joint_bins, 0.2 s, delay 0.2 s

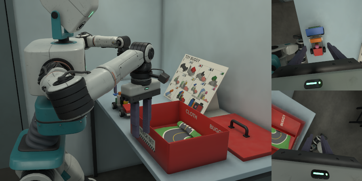R joints 131 81 -112 131 -73 100 109, 310 -331 966, 0 0 -100, -85 -52 0, 36. L joints 99 74 -92 126 -84 93 -26, 353 310 907, 1 -1 -100, 98 21 1, 94. Torso joints 305. Base. Camera 136 -1157 1375, 18 94 -30, 98 -19 -1

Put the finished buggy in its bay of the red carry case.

127 129 127 129 126 127 128 71 119 126 112 128 111 110 130 188 131 128 128 128
